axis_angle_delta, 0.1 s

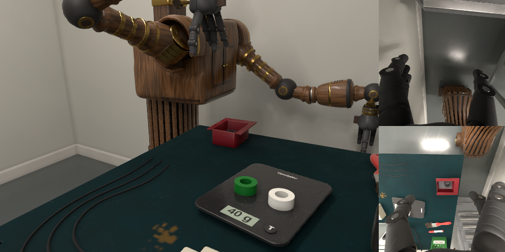R 305 -413 1043, 0 0 -100, -9 100 0, 113, tips 0 -67 146, 23 99 133, 0 64 147, -23 99 133. L 699 237 605, 0 0 -100, 0 -100 0, 126, tips 0 76 145, 23 -74 147, 0 -74 147, -23 -74 147. Camera 709 -1102 1077, -53 79 -30, 84 55 -3

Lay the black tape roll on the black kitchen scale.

right position: 1.0 0.3 -1.1; rotation: 0.04 -0.03 1.00 14.9; gripper: 9.8; thumb: 0.0 0.8 -0.1; index: 0.0 0.3 -0.3; middle: 0.0 -1.0 -0.1; ring: 0.0 0.3 -0.3
left position: 0.0 0.0 0.0
